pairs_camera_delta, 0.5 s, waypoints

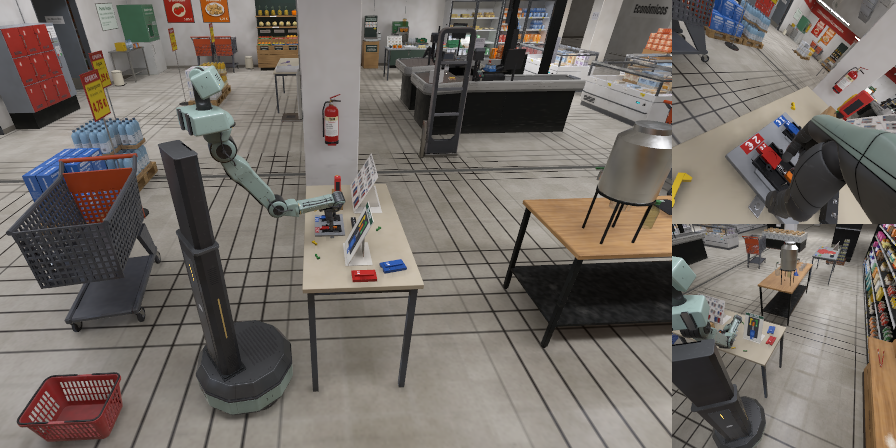R -38 0 2292, 2 85 52, -28 -50 82, 33, tips 19 20 149, 19 92 150, 8 52 89, -13 48 80. Base. Camera 2133, 0 -85 -52

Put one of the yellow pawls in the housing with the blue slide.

position x=-77 y=+54 z=-69 rotation rx=-0.5 ry=-23.0 rz=-13.1 grip=+1 thumb thumb_x=+0 thumb_y=+0 thumb_z=+0 index index_x=+0 index_y=+0 index_z=+0 middle middle_x=+0 middle_y=+0 middle_z=+0 ring ring_x=+0 ring_y=+0 ring_z=+0 | base forward=+0 left=+0 turn_left=+0.0
